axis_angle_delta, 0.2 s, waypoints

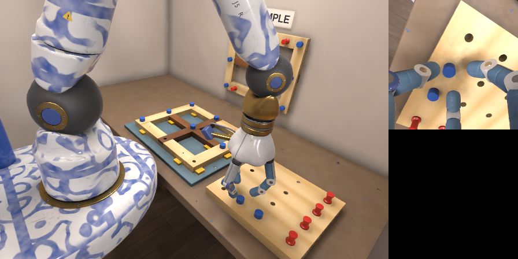R 319 -205 910, -1 1 -100, 100 0 -1, 36, tips 0 -25 146, 23 13 147, -22 13 146. Base. Camera -27 -411 1276, 59 63 -51, 75 -65 6

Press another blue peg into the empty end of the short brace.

position: -0.1 -0.2 -0.7; rotation: -0.97 0.15 0.18 0.1; gripper: 3.1; thumb: 0.0 0.3 0.1; index: -0.4 -0.2 0.0; middle: 0.2 -0.2 0.1
base: 0.0 0.0 0.0
